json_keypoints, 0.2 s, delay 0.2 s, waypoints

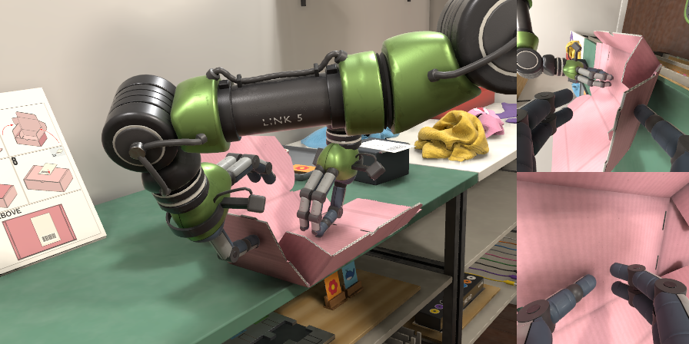R 499 14 846, 15 55 -82, 8 82 56, 15, tips 0 -16 145, 12 16 147, -12 16 147. L 485 231 948, -5 -93 -36, 2 36 -93, 67, tips 0 44 145, 12 -41 146, -12 -41 147. Base. Camera 113 851 1189, 49 -83 -26, -87 -49 -6
{"right": {"points": [480.8, -51.6, 944.7, 497.5, -0.1, 836.2, 500.2, 29.0, 856.2], "thumb": [0.0, -16.1, 144.8], "index": [11.5, 16.4, 146.6], "middle": [-11.5, 16.4, 146.6]}, "left": {"points": [491.2, 343.4, 991.0, 486.0, 247.0, 907.5, 484.4, 215.9, 989.0], "thumb": [0.0, 43.6, 145.4], "index": [11.5, -40.8, 146.4], "middle": [-11.5, -40.8, 146.9]}, "base": [0.0, 0.0, 0.000]}

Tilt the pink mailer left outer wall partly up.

{"right": {"points": [477.1, -54.3, 934.4, 491.3, -16.9, 816.1, 496.8, 40.2, 855.1], "thumb": [0.0, -48.5, 148.7], "index": [11.5, 16.5, 146.1], "middle": [-11.5, 16.4, 146.1]}, "left": {"points": [483.8, 304.0, 995.6, 478.1, 197.5, 927.3, 477.1, 177.9, 1006.0], "thumb": [0.0, 38.6, 145.4], "index": [11.5, -36.8, 146.4], "middle": [-11.5, -36.8, 146.9]}, "base": [0.0, -0.5, -0.001]}
